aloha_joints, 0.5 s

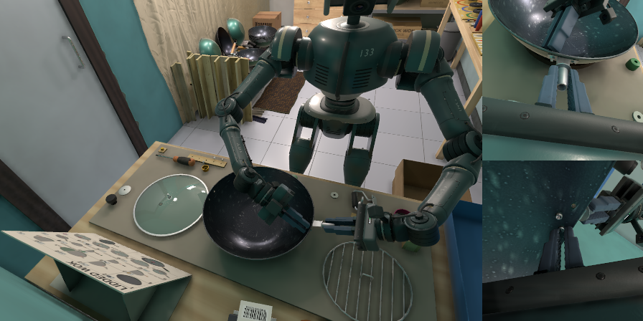R joints 64 27 -76 65 -46 40 -29, 602 2 99, 22 90 -37, -60 43 68, 7. L joints 62 29 -64 59 -53 65 -82, 580 68 105, 1 -91 -42, -100 -1 -1, 14. Torso joints 350. Base. Camera 1004 55 748, -63 -35 -69, -40 91 -10
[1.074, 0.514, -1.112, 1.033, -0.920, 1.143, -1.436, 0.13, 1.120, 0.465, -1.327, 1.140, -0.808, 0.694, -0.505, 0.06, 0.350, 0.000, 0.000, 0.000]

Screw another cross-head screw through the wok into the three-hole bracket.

[1.074, 0.507, -1.113, 1.027, -0.917, 1.151, -1.439, 0.00, 1.355, 0.477, -1.684, 1.212, -0.705, 0.538, 0.588, 0.05, 0.350, 0.000, 0.000, 0.000]
